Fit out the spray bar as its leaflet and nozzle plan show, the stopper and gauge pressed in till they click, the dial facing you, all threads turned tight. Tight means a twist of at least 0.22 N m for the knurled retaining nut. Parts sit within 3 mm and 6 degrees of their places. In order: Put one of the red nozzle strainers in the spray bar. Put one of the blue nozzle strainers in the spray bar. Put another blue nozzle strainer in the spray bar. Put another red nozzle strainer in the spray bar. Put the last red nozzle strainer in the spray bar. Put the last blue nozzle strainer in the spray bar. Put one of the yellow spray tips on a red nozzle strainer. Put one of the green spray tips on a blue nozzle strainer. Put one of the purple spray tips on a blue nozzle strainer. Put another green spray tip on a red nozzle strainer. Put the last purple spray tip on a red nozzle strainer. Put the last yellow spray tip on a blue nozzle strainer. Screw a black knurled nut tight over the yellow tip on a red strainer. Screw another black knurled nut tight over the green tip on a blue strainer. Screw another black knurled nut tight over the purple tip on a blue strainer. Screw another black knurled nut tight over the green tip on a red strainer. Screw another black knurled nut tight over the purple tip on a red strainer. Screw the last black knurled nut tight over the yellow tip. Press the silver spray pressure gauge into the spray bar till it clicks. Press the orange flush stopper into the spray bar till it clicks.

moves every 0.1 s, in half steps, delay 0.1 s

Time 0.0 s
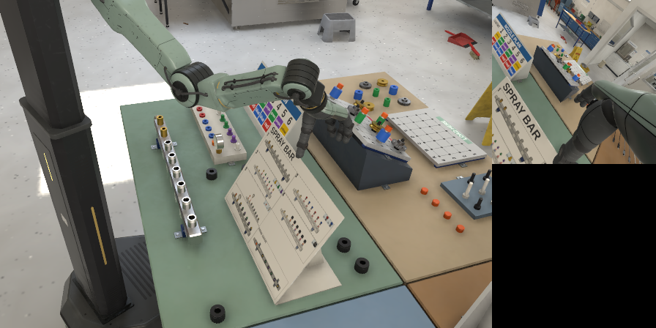C537 R552663493500600500575500566115t519487648i527625649m505626650r484626645e469637518

hold
Rm500498500
Ri497500500m500477498r500488501
Ri495500500m501448482r500451492
Ri493500499m502436455r502430465
Rm502455450r503442438
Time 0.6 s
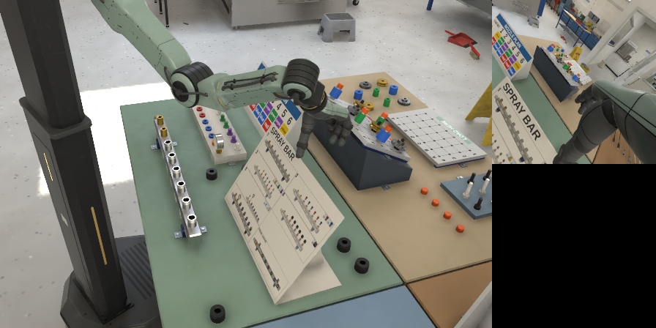C537 R552663493500600500575500566098t519487648i523624649m506584639r483590643e469637518

Rm502481465r503474446
Rm501496487r501495471
Rm500498492
Rm500500494
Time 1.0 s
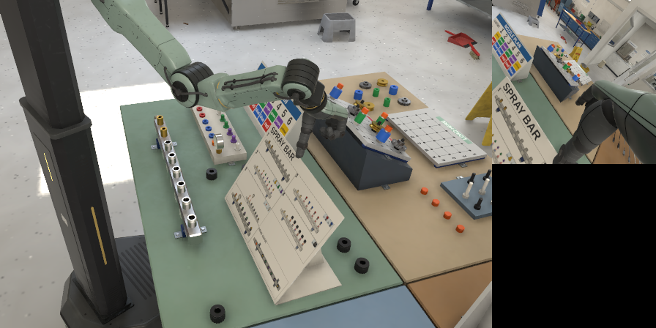C537 R552663493500600500575500566081t520487647i520621650m508553595r486549582e469637518

R500494500m500500496r500500499
R500480500e500482500
R500464500e500464500
R500454500e500456500
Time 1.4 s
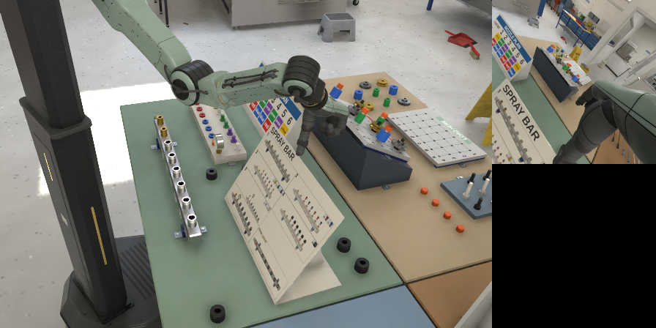C537 R552660493500600500575500566081t520487647i520621650m508553590r487548580e469635518

R497456501e500458500
R499462502e499462502
R500478500e499472502
R500494500
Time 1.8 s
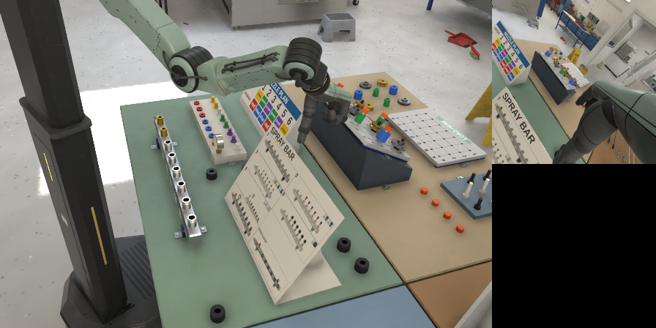C537 R552651493500600500575500566081t520487647i520621650m508553590r487548580e469626518

hold
hold
hold
hold
B498500501
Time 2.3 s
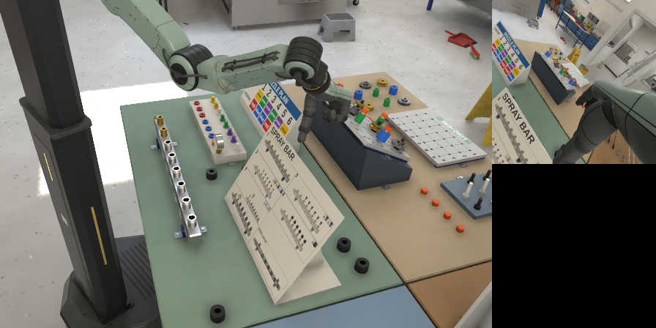C537 R552651493500600500575500566081t520487647i520621650m508553590r487548580e469625518

B490500503
B479500505
B469500508
B461500511
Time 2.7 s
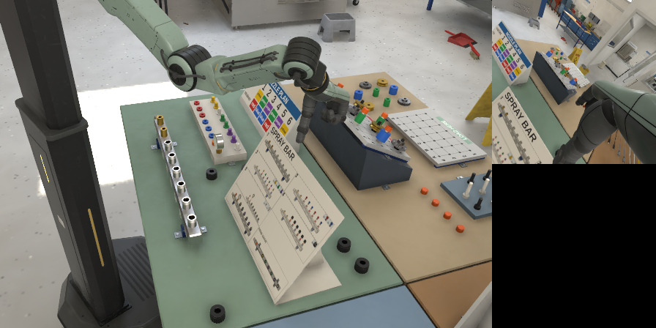C537 R550651492500600500575501566081t520487647i520621650m508553590r487548580e466624516

B453499513
B447499514
B444499514
B443499514
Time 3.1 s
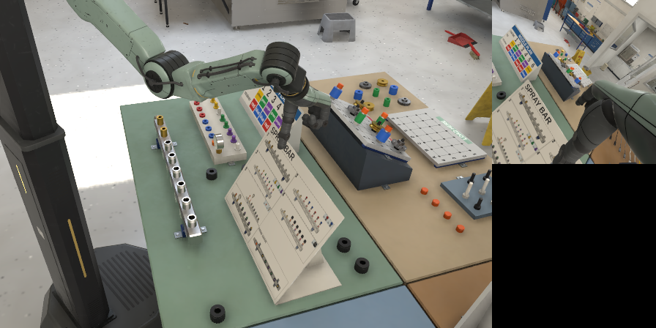C537 R537651484500600500572500569081t520487647i520621650m508553590r487548580e453624505

B443499514
B446499513
B451499513
B457500511
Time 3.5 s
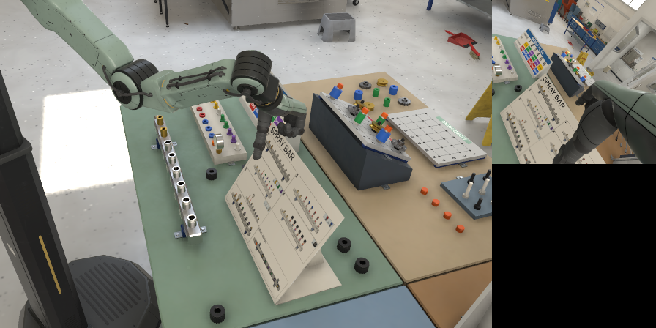C537 R521651474500600500569500572081t520487647i520621650m508553590r487548580e436625492

B465500508
B475500507
B486500504
hold
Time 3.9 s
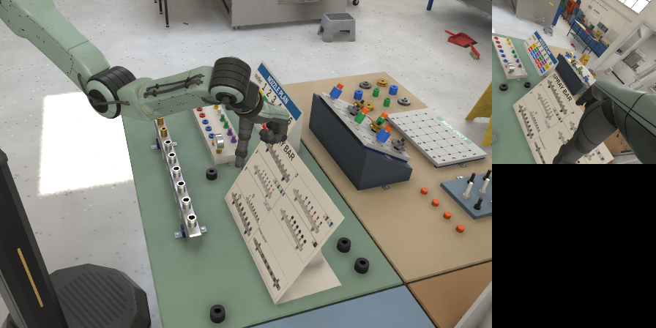C537 R512651467500600500567500574081t520487647i520621650m508553590r487548580e427625483

hold
hold
hold
hold
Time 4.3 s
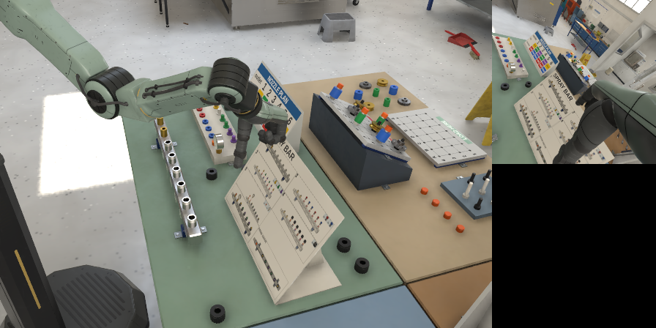C537 R512651467500600500567500574081t520487647i520621650m508553590r487548580e426625482

R493504512t500501500i499500500
R491512531t500504501i500496500
R486524555500502500500t500507501i500493500
R480528574t500509501i500491500
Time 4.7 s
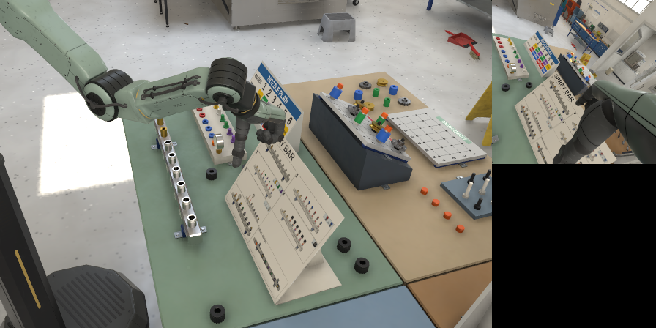C537 R510652469500600500567500574079t520488648i519620650m508553590r487548580e425627484

R475534587t500511501i500491500
R474536589502502501500t500511500i500490500
R473538591t500511500i500490497
R472538592502502501500t500509499i500490490
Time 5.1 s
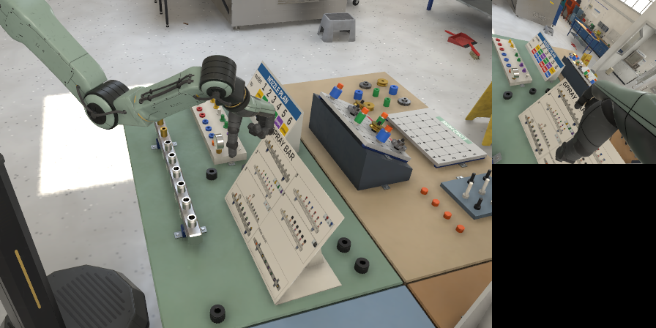C537 R505659488500600500568500573059t520501649i520606650m508553590r487548580e419641495

R474540593t500508496i501490486
R474538593501502498500t500510489i502491484
R472538592t501511483i502491490
R470538592502502501500t502509484i502491495
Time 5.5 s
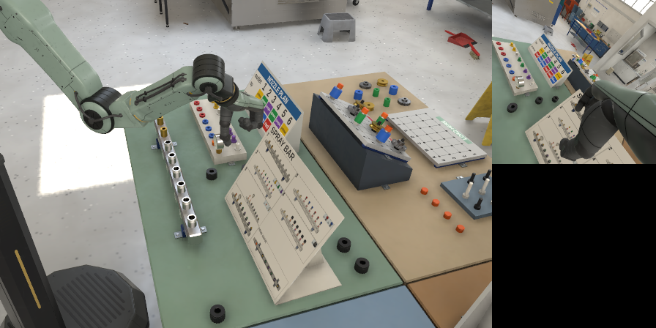C537 R500668508501600500570499572038t520515644i521591635m508553590r487548580e410652507

R473538591502502501500t502508490i501497499
R475538591t501508497i501497500
R474538593503502499500t499500501i500498499m500500499
R472538592t500504501i501492497m500500497r500500497
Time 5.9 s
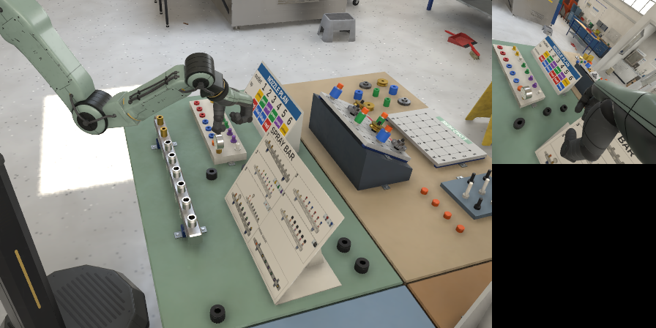C537 R493676529501600501570499571023t522526629i523584630m508553590r487548580e400660517

R470538592t500497499i500499500m500499500r501500500
R472536592501502498500t501501499m500500501r500500501
R473538591t500501499i499502502
R473538591502502501500t501509498i501493498m500500498r499500498
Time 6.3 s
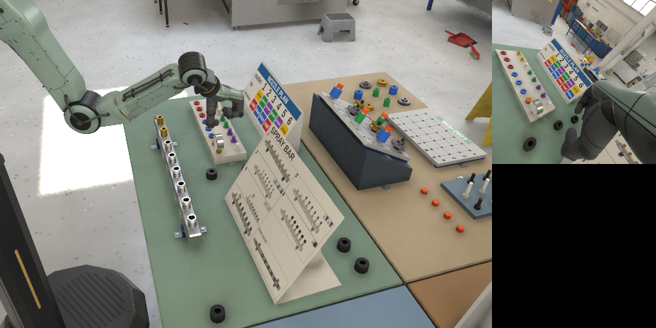C537 R487685549502600501572498570021t522526629i523581630m508552589r487548579e391665526

R473538591502502501500t500501500i500501500m500500501r499500500
R472538592501502498500t500501500m500500501r500500501
R472538592501502498500
R473538591
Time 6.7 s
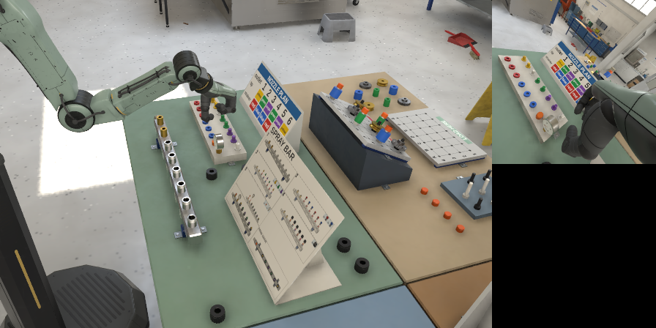C537 R481693570502600501573498568017t522531628i523581630m508552590r486548579e383668532

R473538591503502499500
R473538591
R473540591501502498500
R474540593501502498500
